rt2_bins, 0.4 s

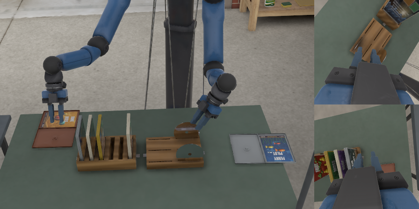R 778 -241 254, 44 17 -88, 39 -92 1, 27. L 565 296 206, 33 -43 -84, -66 -74 12, 28. Base. Camera 1766 597 1303, -72 -29 -63, -35 94 -2

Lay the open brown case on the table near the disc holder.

0 128 128 128 128 128 128 182 128 128 128 128 128 128 179 128 128 128
